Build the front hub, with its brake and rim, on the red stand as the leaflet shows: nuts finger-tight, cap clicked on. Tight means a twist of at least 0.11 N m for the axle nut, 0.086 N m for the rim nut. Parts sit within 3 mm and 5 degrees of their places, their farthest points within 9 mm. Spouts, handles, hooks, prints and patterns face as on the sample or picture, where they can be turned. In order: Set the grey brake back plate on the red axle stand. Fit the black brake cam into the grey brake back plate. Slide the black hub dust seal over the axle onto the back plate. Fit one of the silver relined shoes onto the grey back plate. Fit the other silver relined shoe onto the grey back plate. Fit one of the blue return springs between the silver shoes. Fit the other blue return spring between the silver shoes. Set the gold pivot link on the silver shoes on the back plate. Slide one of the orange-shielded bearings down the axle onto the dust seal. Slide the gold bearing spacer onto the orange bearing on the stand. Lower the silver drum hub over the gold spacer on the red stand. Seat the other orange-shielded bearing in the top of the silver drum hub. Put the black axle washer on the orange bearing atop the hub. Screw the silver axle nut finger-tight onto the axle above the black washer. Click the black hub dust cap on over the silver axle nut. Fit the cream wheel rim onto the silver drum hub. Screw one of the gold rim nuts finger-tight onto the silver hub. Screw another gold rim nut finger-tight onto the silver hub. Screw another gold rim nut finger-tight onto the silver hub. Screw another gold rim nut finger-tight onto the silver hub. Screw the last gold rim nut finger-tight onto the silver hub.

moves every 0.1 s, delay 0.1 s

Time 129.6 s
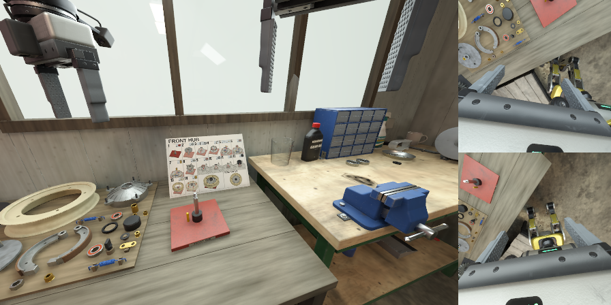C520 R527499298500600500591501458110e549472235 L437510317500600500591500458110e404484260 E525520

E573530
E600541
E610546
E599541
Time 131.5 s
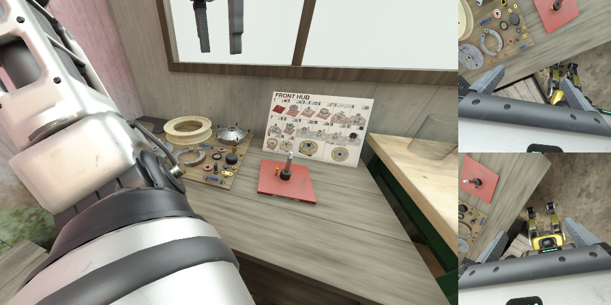C535 R562494271500600501551501414110e545467207 L495503346507600504557500418110e436481310 E560535

L459499540505488491500e477520500
L452504543506487491500e477523501
L446510544505486491500e476527501
L441517544505485492500e477531503
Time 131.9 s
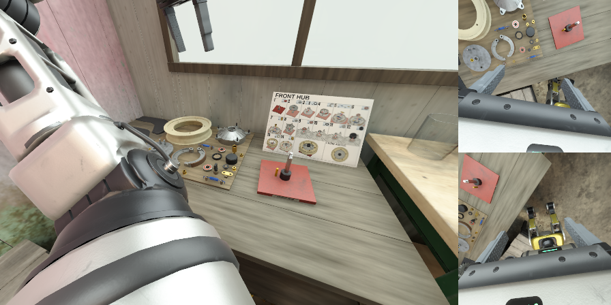C535 R562494271500600501551501414110e545467207 L478503362519597514570497428110e426489310 E560534

L438525543504485493500
L437534541502485495500
L438542538500485496500e485535507
L442549534499486498500e488537509
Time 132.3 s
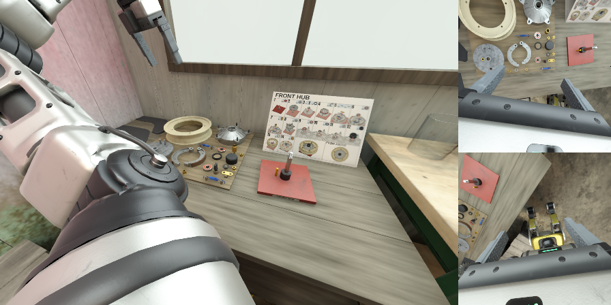C535 R562494271500600501551501414110e545467207 L452513380526594523583491445110e418503312 E560535

L447554530498488500500e492537510
L453557526497490502500e496535511
L460557522497492503500e499533513
L467556519496493504500e502529513
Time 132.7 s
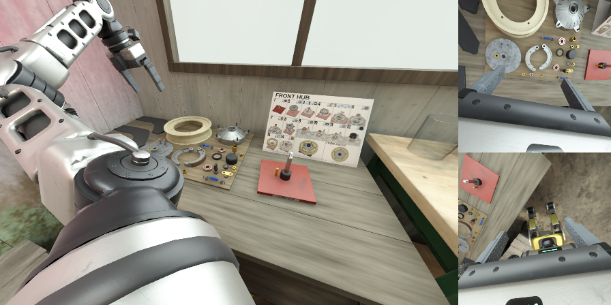C535 R562494271500600501551501414110e545467207 L429536393524594525591488460110e414519317 E560535

L473553515495495506500e504524511
L478548512495496506500e506523512
L483542510496498506500e507521512
L487535508496499506500e507516510
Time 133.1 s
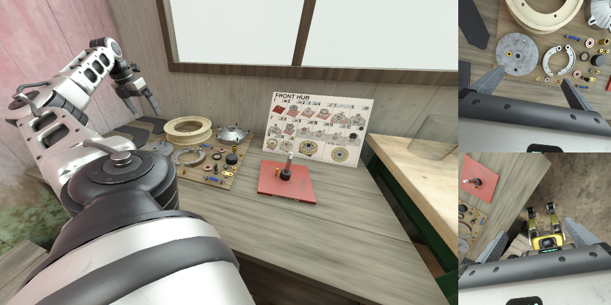C535 R562494271500600501551501414110e545467207 L417558400516597520594491468110e415530322 E560534

L490529506496499506500e506512509
L492523505497500505500e506509507
Re500502501 L494517504498500504500e505508506
L496511503499500503500e504506504
